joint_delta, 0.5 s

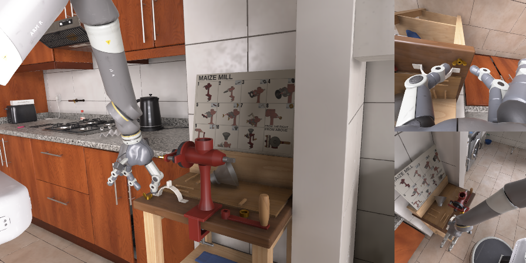R joints 21 32 36 125 -59 21 -52, 552 105 50, 26 10 -96, -25 97 3, 45, tips 0 -35 176, 30 124 157, 0 33 178, -30 125 157. Torso joints 796. Base. Camera 10 -628 389, 73 66 -18, 66 -75 -4

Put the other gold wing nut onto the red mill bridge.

R465518462491477480539501t500500500i500500500m500501500r500501500 B500500500
